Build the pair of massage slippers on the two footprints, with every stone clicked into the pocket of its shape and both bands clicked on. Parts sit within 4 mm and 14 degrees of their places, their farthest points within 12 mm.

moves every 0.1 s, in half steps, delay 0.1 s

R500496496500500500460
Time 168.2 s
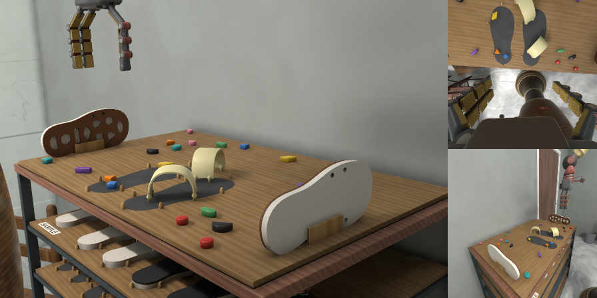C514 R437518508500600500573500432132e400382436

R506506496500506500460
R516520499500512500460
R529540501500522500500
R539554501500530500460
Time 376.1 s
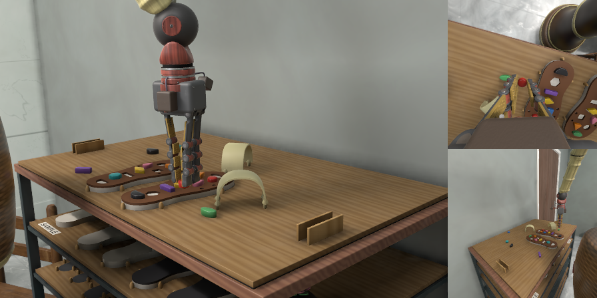C514 R475567496500600499414501552021e411415499

R467494609503480499500
R467498609503480499500
R467500609502480501500
R467502609502480501500
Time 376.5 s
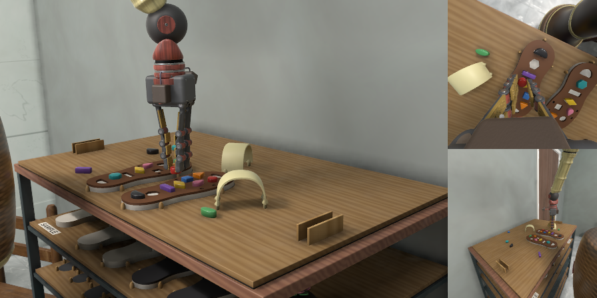C514 R469566518501600499408501539021e408412510

R467504609502480501500
R466506610502480501500
R466508610502480501500
R467508609503480499500
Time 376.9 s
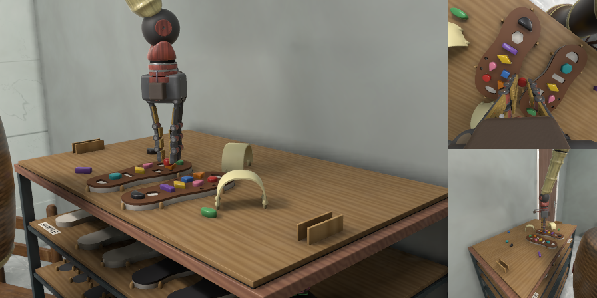C514 R462568541500600499403500525021e405412522

R469510605503480499500
R472512600502482501500
R475514583502486501500
R481514562502490501500
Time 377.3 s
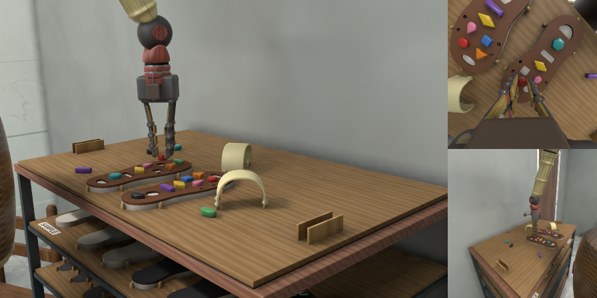C514 R456571562500600499401500512021e404415535

R490510535503494499500
R496504513503496499500
R499498502
R500496500
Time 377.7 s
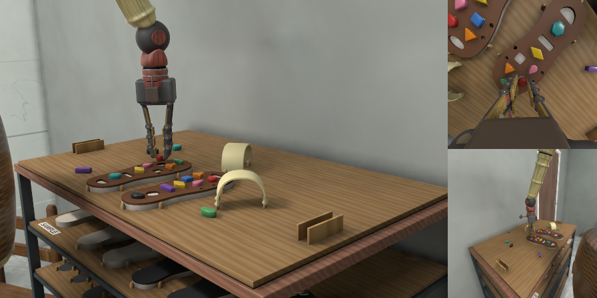C514 R454573569501600500400501508021e403417540

hold
hold
hold
hold
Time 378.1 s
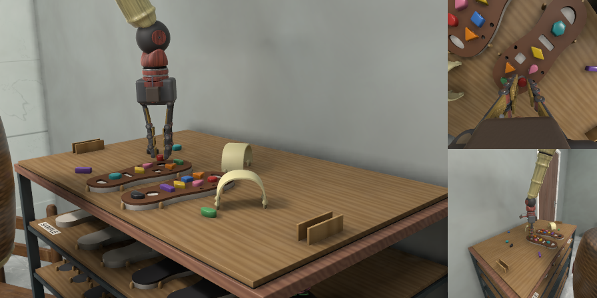C514 R455573569501600500400501508021e403417540

R496502498
R496508498
R498512499
R500512500
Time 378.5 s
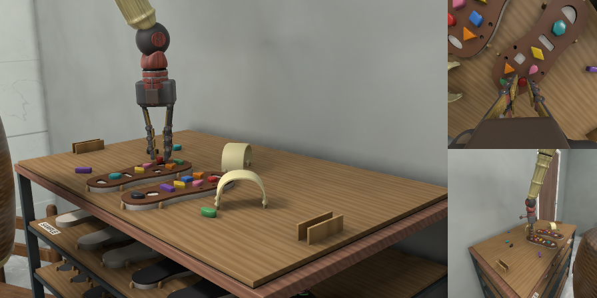C514 R454574569501600500400501508021e404418540

R498516499
R496516498
R496500498
R496488498
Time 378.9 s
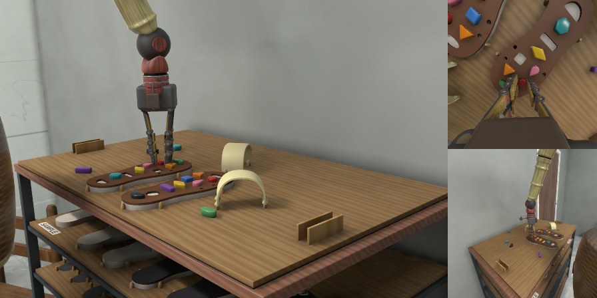C514 R455577569501600500400501508021e405420541

R496484498
hold
R498490499
hold
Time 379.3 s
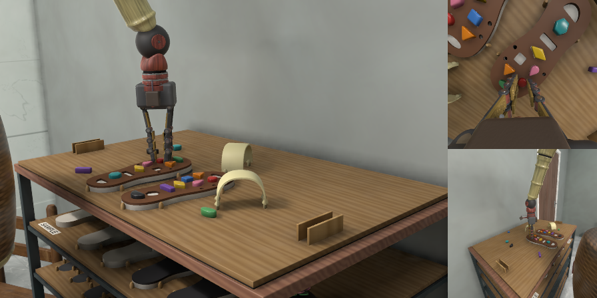C514 R454575569501600500400501508021e404418540

R498494499
hold
hold
R498502499499500502510
R498508499499500502506
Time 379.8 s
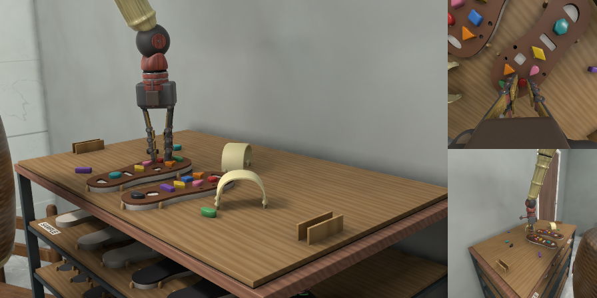C514 R455575569501600500400501508021e404418540

R498508499
hold
hold
R496496498
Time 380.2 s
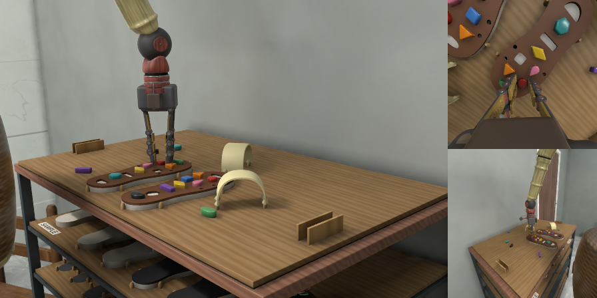C514 R455577569500600499400500508027e405420541

hold
hold
hold
R501472503500498500500
R510450512501494498506
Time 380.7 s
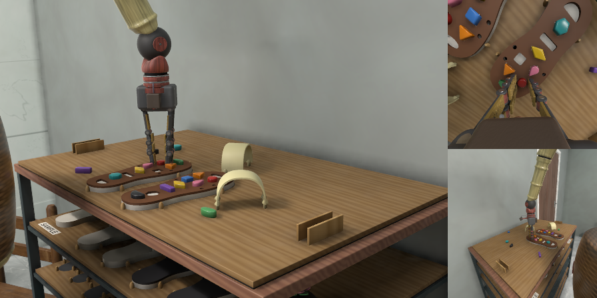C514 R455577569500600500400500508027e405420541

R536450535501482498500
R561470558500468500500
R577484575499460502500
R582488578500460500500
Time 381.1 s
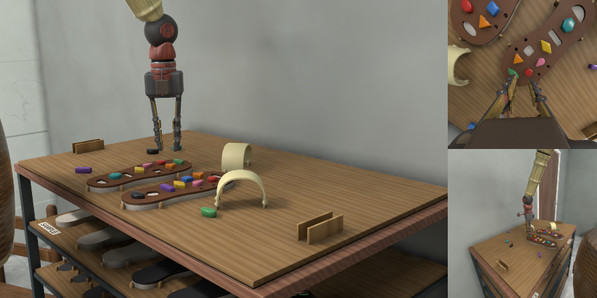C514 R461569575501600500400501495028e405418542

R579488576500460500500
R578486573503460499500
R576490572503460499500
R578496573501460498500
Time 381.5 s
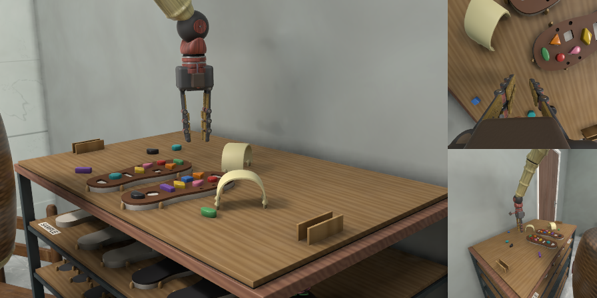C514 R476567590499600499405499470033e413427550

R577504575501460498500
R577510575501460498500
R573514573503460499500
R571514570504462497500
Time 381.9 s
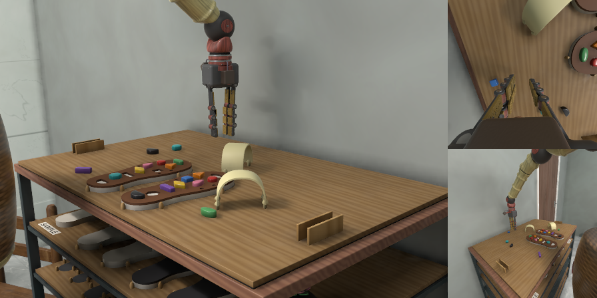C514 R495568607499600499419499441033e422442558

R558514555502470496500
R543512541502478496500
R523506522501486498500
R509500509
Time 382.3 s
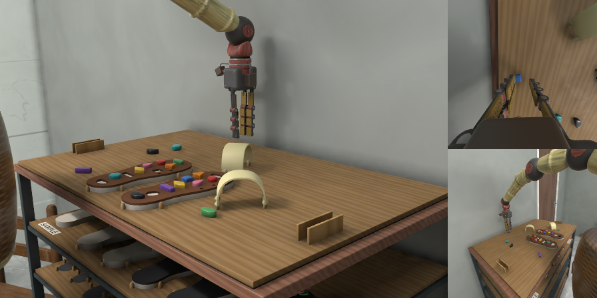C514 R508572619499600499434499425033e429460564

R501496503501498498500
R498496499
R496498498
hold
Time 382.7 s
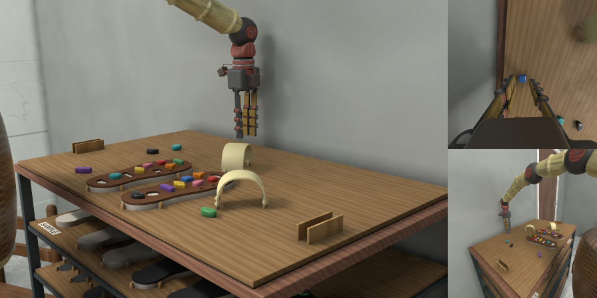C514 R510572621500600499437499423033e429462565

hold
hold
R496512498501502498500
R496526500503504499500
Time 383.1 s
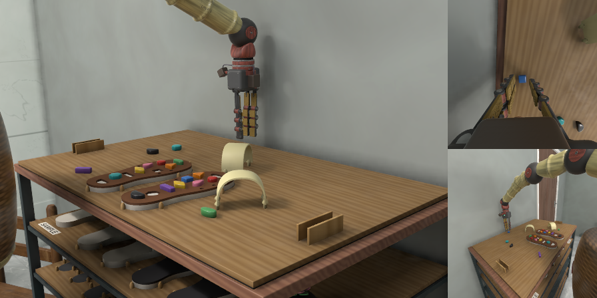C514 R510573621500600499436500423033e429463565

R494532499
R498522499
R498510499
hold
